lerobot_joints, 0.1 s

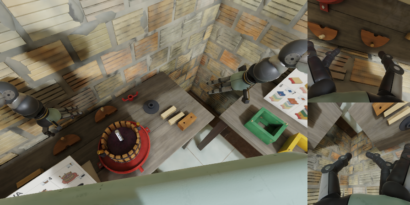R joints 109 83 -122 118 -57 -19 35, 502 -434 330, 42 -4 -91, 8 100 0, 34, tips 0 -27 145, 23 103 129, 0 25 146, -23 98 133. L joints 74 66 -100 97 -61 -10 70, 485 406 198, 10 -3 -100, -65 75 -8, 98, tips 0 61 145, 23 -102 129, 0 -56 146, -23 -103 129. Torso joints 918. Base. Camera 122 -9 871, 54 -8 -84, -15 -99 0
{"right_j1.pos": 109.2, "right_j2.pos": 82.8, "right_j3.pos": -122.3, "right_j4.pos": 118.1, "right_j5.pos": -56.8, "right_j6.pos": -19.2, "right_j7.pos": 34.6, "right_grip.pos": 27, "right_thumb_x.pos": 0.0, "right_thumb_y.pos": -26.9, "right_thumb_z.pos": 144.9, "right_index_x.pos": 23.0, "right_index_y.pos": 102.7, "right_index_z.pos": 129.0, "right_middle_x.pos": 0.0, "right_middle_y.pos": 25.2, "right_middle_z.pos": 146.4, "right_ring_x.pos": -23.0, "right_ring_y.pos": 97.9, "right_ring_z.pos": 133.3, "left_j1.pos": 74.5, "left_j2.pos": 66.5, "left_j3.pos": -100.1, "left_j4.pos": 97.4, "left_j5.pos": -60.8, "left_j6.pos": -10.5, "left_j7.pos": 69.7, "left_grip.pos": 78, "left_thumb_x.pos": 0.0, "left_thumb_y.pos": 60.5, "left_thumb_z.pos": 145.2, "left_index_x.pos": 23.0, "left_index_y.pos": -102.4, "left_index_z.pos": 129.2, "left_middle_x.pos": 0.0, "left_middle_y.pos": -55.6, "left_middle_z.pos": 146.3, "left_ring_x.pos": -23.0, "left_ring_y.pos": -103.0, "left_ring_z.pos": 128.8, "t1.pos": 917.7, "forward.pos": 0.0, "left.pos": 0.0, "turn_left.pos": 0.0}

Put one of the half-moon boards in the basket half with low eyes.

{"right_j1.pos": 109.1, "right_j2.pos": 82.7, "right_j3.pos": -122.3, "right_j4.pos": 118.0, "right_j5.pos": -56.8, "right_j6.pos": -19.2, "right_j7.pos": 34.6, "right_grip.pos": 28, "right_thumb_x.pos": 0.0, "right_thumb_y.pos": -26.8, "right_thumb_z.pos": 145.0, "right_index_x.pos": 23.0, "right_index_y.pos": 102.6, "right_index_z.pos": 129.1, "right_middle_x.pos": 0.0, "right_middle_y.pos": 25.3, "right_middle_z.pos": 146.3, "right_ring_x.pos": -23.0, "right_ring_y.pos": 102.5, "right_ring_z.pos": 128.6, "left_j1.pos": 70.2, "left_j2.pos": 64.9, "left_j3.pos": -100.8, "left_j4.pos": 83.6, "left_j5.pos": -57.0, "left_j6.pos": 2.2, "left_j7.pos": 58.6, "left_grip.pos": 66, "left_thumb_x.pos": 0.0, "left_thumb_y.pos": 53.5, "left_thumb_z.pos": 145.2, "left_index_x.pos": 23.0, "left_index_y.pos": -102.6, "left_index_z.pos": 129.0, "left_middle_x.pos": 0.0, "left_middle_y.pos": -44.6, "left_middle_z.pos": 147.3, "left_ring_x.pos": -23.0, "left_ring_y.pos": -103.1, "left_ring_z.pos": 129.1, "t1.pos": 917.7, "forward.pos": 0.1, "left.pos": -0.2, "turn_left.pos": 0.0}
